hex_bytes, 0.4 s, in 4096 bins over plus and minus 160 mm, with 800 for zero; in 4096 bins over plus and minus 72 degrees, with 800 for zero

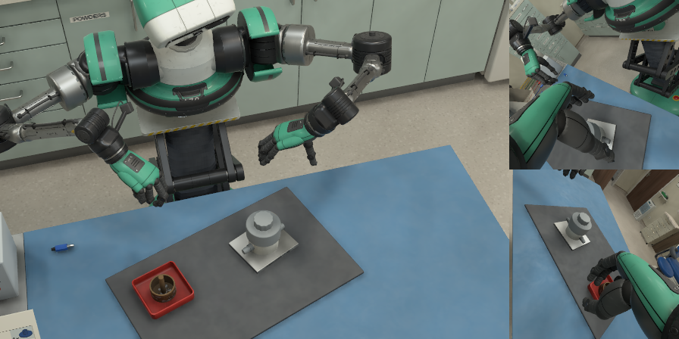R -257 1265 1066, 0 100 -1, 90 -1 -43, 28, tips 15 25 125, 24 68 126, 6 68 125, -10 40 66, -21 39 60. L 64 1225 1146, -1 100 0, 98 1 -21, 96, tips 15 9 124, 21 -103 125, 4 -103 125, -12 -103 122, -27 -98 105. Base. Camera 2294, -1 74 67, 100 1 0

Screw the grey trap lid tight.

done
